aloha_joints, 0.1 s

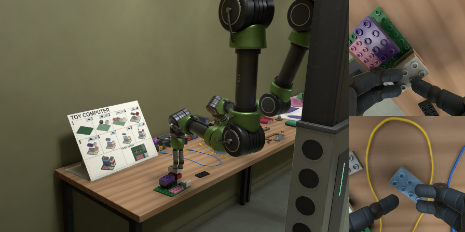R joints 8 11 73 -40 -80 -93, 526 -351 43, 0 0 -100, -3 100 0, 20, tips 0 -19 129, 12 18 131, -12 18 131. L joints -15 -10 102 19 -56 149, 443 94 74, 1 0 -100, 76 -65 0, 11, tips 0 14 129, 12 -14 131, -12 -14 131. Torso joints 738. Base. Camera -494 1161 672, 64 -72 -26, -74 -67 2
[-0.262, -0.170, 1.776, 0.332, -0.976, 2.601, 0.09, 0.000, 0.014, 0.129, 0.012, -0.014, 0.131, -0.012, -0.014, 0.131, 0.132, 0.195, 1.275, -0.702, -1.392, -1.626, 0.16, 0.000, -0.019, 0.129, 0.012, 0.018, 0.131, -0.012, 0.018, 0.131, 0.738, 0.000, 0.000, 0.000]

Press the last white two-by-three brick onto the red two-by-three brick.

[-0.254, -0.173, 1.774, 0.348, -0.970, 2.590, 0.00, 0.000, 0.007, 0.125, 0.012, -0.009, 0.128, -0.012, -0.009, 0.128, 0.132, 0.194, 1.276, -0.702, -1.392, -1.626, 0.16, 0.000, -0.019, 0.129, 0.012, 0.019, 0.131, -0.012, 0.019, 0.131, 0.738, 0.000, 0.000, 0.000]
